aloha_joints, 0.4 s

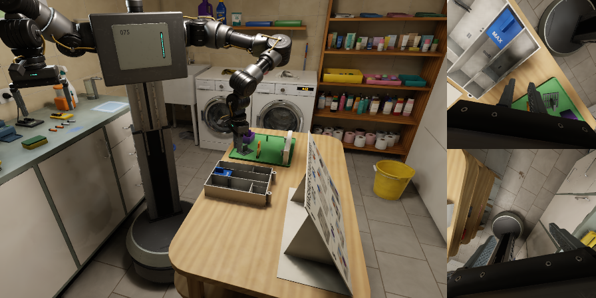R joints -31 141 28 131 -50 21 166, 402 -342 1226, 0 0 -100, 0 -100 0, 110. L joints 80 44 -111 116 -68 -19 66, 409 295 950, 0 0 -100, -100 6 0, 27. Torso joints 902. Base. Camera 1299 -148 1488, -81 34 -48, 40 92 -2
[1.393, 0.776, -1.930, 2.030, -1.181, -0.328, 1.148, 0.24, -0.540, 2.459, 0.485, 2.294, -0.880, 0.374, 2.889, 1.00, 0.902, 0.000, 0.000, 0.000]

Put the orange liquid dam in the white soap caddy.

[1.393, 0.939, -1.956, 2.083, -1.145, -0.350, 1.338, 0.26, -0.538, 2.460, 0.486, 2.295, -0.881, 0.375, 2.890, 1.00, 0.901, 0.000, 0.000, 0.000]
